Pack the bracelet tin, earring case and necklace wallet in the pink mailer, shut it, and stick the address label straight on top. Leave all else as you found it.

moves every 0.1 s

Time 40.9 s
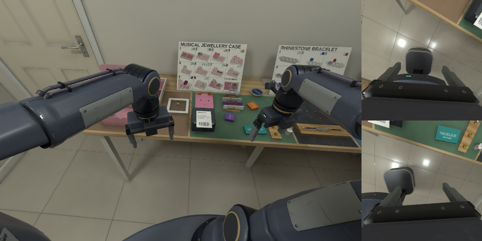C548 R575619342500600500596500527110e568537267 L476614331500600500596500528110e439537265

R499499499 L499499499
B503498499
B510493497
L500500499 B521485495
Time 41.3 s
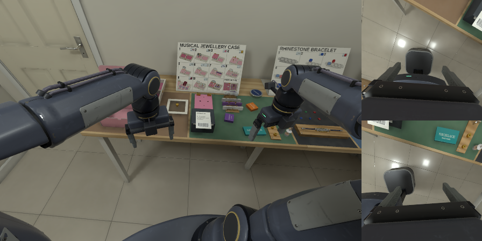C548 R575618342500600500596500527110e569537268 L476613331500600500596500528110e439537266

R501501501 B531478492
B540472489
B546467487
B551463487
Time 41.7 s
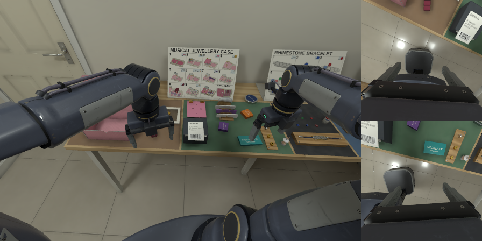C548 R575618342500600500596500527110e569537268 L476614331500600500596500528110e439537265

B553462486
B554461485
B551463486
B546467488
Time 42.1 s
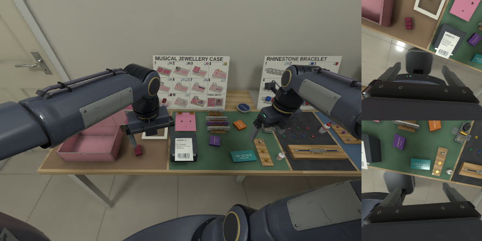C548 R575619342500600500596500527110e567537264 L476614331500600500596500528110e437537261

B541471489
B532477491
L499499498 B522484494
B512492497
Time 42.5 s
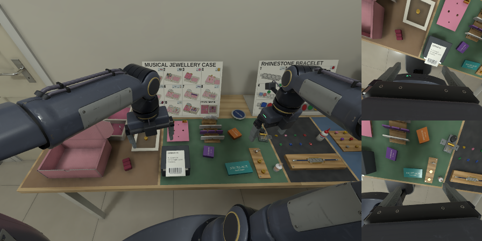C548 R575619341500600499596500527110e568537265 L476614330500600500596500528110e438536263

hold
hold
hold
hold
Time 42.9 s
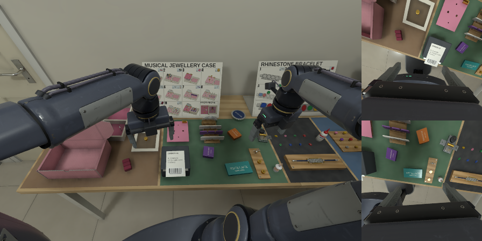C548 R575619342500600500596500527110e568537267 L476614331500600500596500528110e439537265

hold
hold
hold
R499500499 L499500499
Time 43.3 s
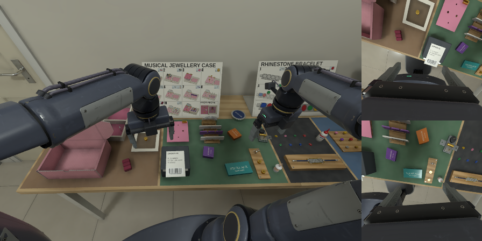C548 R575619342500600500596500527110e569537267 L476614331500600500596500528110e439537265

R499505499e500505501 L499505499e500505500
R499512499e500513500 L500513499e500513500
R500520499e500520500 L500520498e500520500
R500525499e500522501 L499525499e500523501
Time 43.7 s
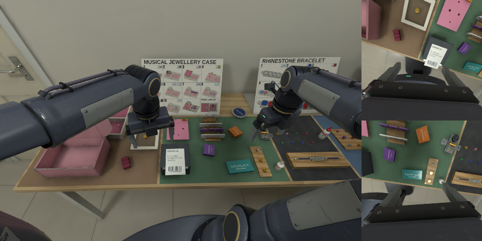C548 R575620342500600500596500527110e569536268 L476614331500600500596500528110e439535265

R500526498e500522501 L499526499e500522501
R499521499e500521500 L499522499e500521500
R499519499e500521500 L500520498e500521500
R500519499e500521500 L500519498e500521500
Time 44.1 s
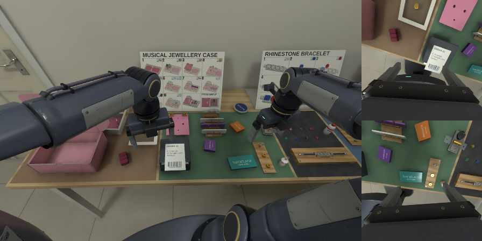C548 R575620342500600500596500527110e569536268 L476615331500600500596500528110e439536265

R500518498e500521499 L499518499e500521500
R499513498e500520498 L499513499e500520498
hold
hold
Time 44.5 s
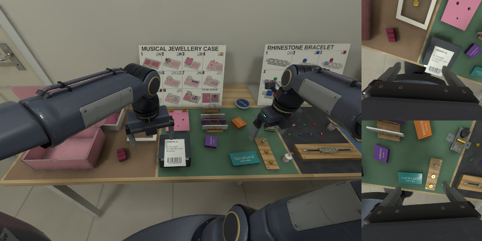C548 R575618342500600500596500527110e568537267 L476613331500600500596500528110e439537265

hold
hold
R500500499
R500500505501502500495 L494499497
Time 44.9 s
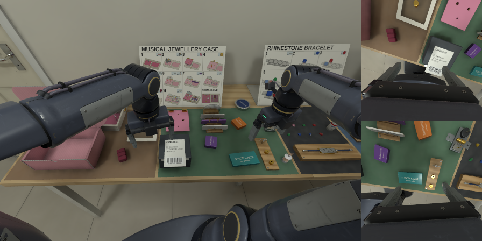C548 R575619342500600500596500527110e568537267 L476614331500600500596500528110e439537265

R501503522503509499500 L479497493500502500500
R501505540505517499500 L462495489500504500500
R501507553506522498500 L448494486500505500500
R502508561507524498500 L440493484500505500500
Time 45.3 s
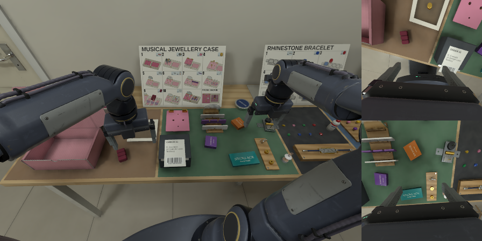C548 R576621357502600505600498506105e570538279 L462612327500600500597500523110e431536258

R502509562508525498500 L438493483500505500500
R503509562508526498500 L438493483500506500500
R503508564508526498500 L437492482500506500500
R503508563508525498500 L440493483500505501500
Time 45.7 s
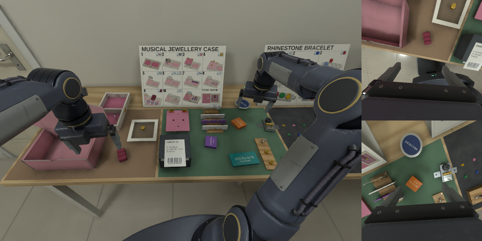C548 R577625387509599514594496466105e570545301 L434609319501600500599499514110e422536244

R503508561508525498500 L440493483500505501500
R504508561508525498500 L437492483500506501500
R503507553507522498500 L439492483500506500500
R502506542506518498500 L438493483499505500500
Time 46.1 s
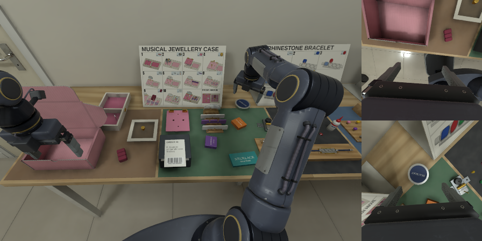C548 R578629410517597519577499436105e565556321 L408606312501600500600499506110e418537235

R502502521504509499500 L440493484500505501500
R501499506 L439493483500506501500
L439492483500506501500
L440493484500505501500
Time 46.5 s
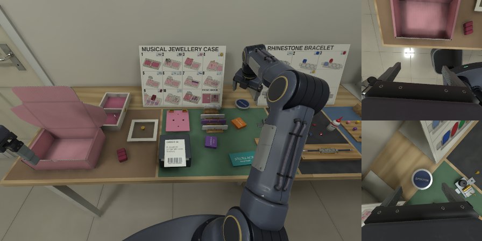C548 R578629414518596520574500432105e564559325 L382603305500600500600500497110e417537235

L449494486500505501500
L460495489500504500500
L479497494
hold
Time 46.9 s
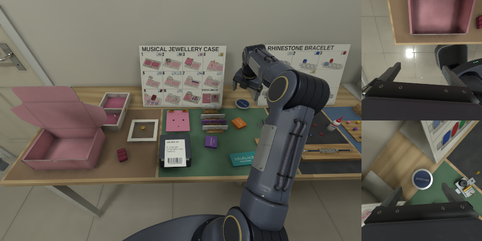C548 R578629414518596520574500432105e564559325 L369602302501600500600499493110e416538240

L501500499500500501500
hold
hold
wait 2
R501499499 L500499499
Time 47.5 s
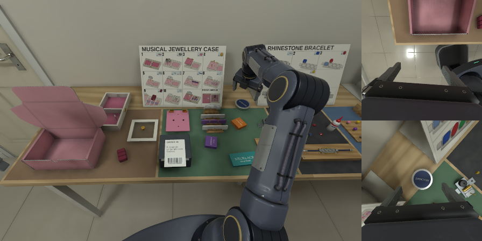C548 R578629414518596520574500432105e564559325 L369602302500600500600500493110e416538240

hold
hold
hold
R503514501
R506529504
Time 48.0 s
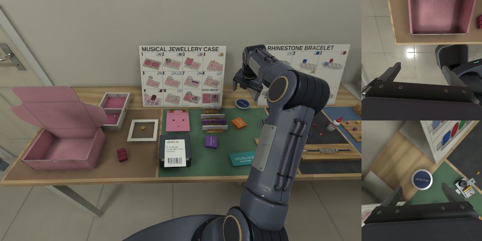C548 R579631414518596520574500432105e564560326 L369602302500600500600500493110e417538240

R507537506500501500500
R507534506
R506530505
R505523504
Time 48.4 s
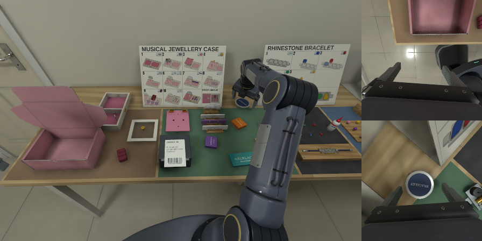C548 R582646417519596520573500432105e565566331 L369602302500600500600500493110e416538240

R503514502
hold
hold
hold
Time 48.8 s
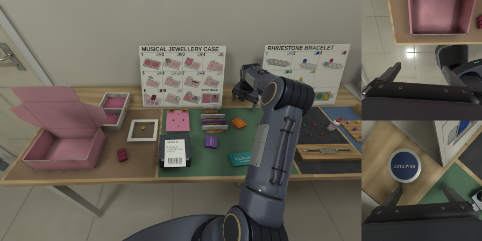C548 R583650418518596520573500432105e565568332 L369602302500600500600500493110e416538240

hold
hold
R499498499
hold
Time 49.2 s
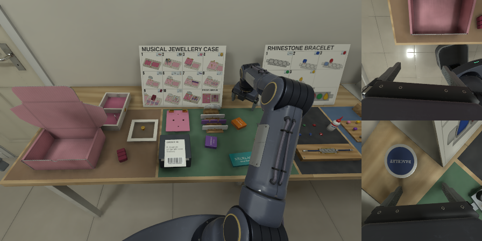C548 R582649418519596520573500432105e565568332 L369602302500600500600500493110e416538240

hold
hold
R500484499
R500468499
R500455499
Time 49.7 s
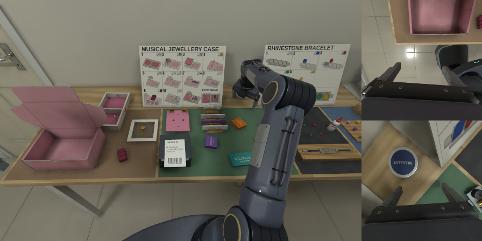C548 R582643418519596520573500432105e565566330 L369602302500600500600500493110e416538240

R499453498501500499500
R493451496503500497500
R486455494506500494500
R479466491509500492500e489474476
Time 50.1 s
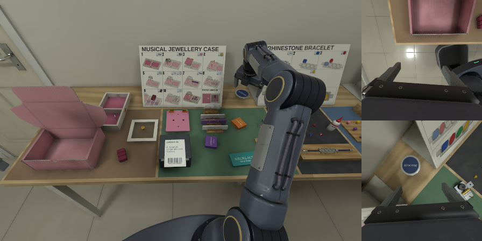C548 R580624417523594524573500432105e562558325 L369602302500600500600500493110e416538240

R476478490510500491500e489475475
R483490493507500493500
hold
hold
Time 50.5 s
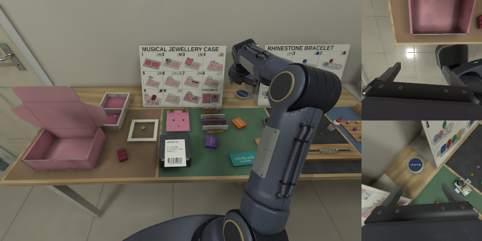C548 R573618414531589534573500432105e559551318 L369602302500600500600500493110e417538240

L501499499
hold
hold
R501500499
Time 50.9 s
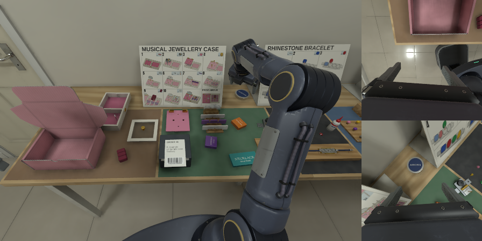C548 R573619414531589533573500432105e559551318 L369602302500600500600500493110e416538240

hold
hold
hold
B502496500
B508486500
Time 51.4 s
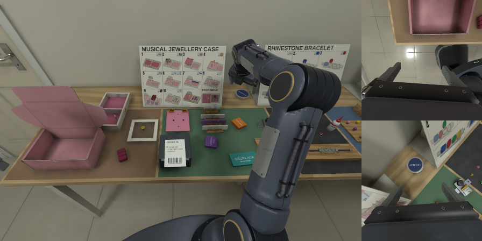C548 R573618414531589534573500432105e559551318 L369602302500600500600500493110e417538240

B514475500
B517471501
B513478501
hold
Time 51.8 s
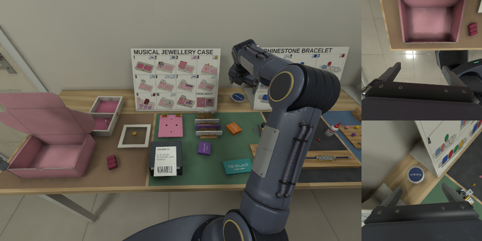C548 R573619414531589533573500432105e558551317 L369601301500600500600500493110e416538239

hold
hold
hold
hold
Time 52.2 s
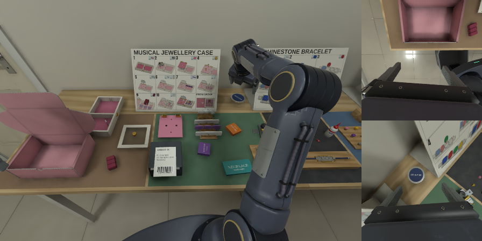C548 R573619414531589534573500432105e559551318 L369602302500600500600500493110e417538240

hold
hold
R502514509
R503530519
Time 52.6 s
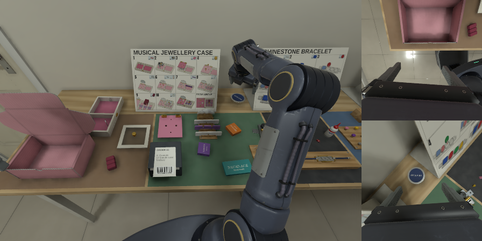C548 R573620416531589534573500432105e559552319 L369602302500600500600500493110e417538240

R504540526
R505541526
R508540522
R511538517
